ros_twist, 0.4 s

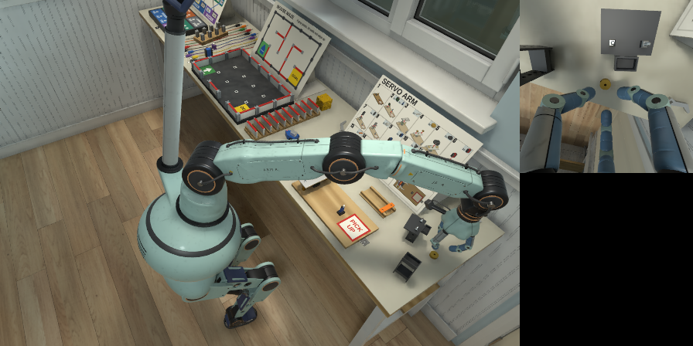R 536 -405 831, 0 2 -100, 100 -1 0, 38, tips 0 -27 147, 23 13 147, -23 13 147. Base. Camera -189 -667 1734, 28 60 -75, 91 -41 2

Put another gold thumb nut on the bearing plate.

twist: {linear: {x: 0.000, y: -0.001, z: -0.055}, angular: {x: -0.02, y: 0.00, z: 0.02}}
gripper: {position: 0.038}
thumb: {thumb_x: 0.000, thumb_y: 0.000, thumb_z: 0.000}
index: {index_x: 0.000, index_y: 0.000, index_z: 0.000}
middle: {middle_x: 0.000, middle_y: 0.000, middle_z: 0.000}
cmd_vel: {linear: {x: 0.000, y: 0.000}, angular: {z: 0.000}}
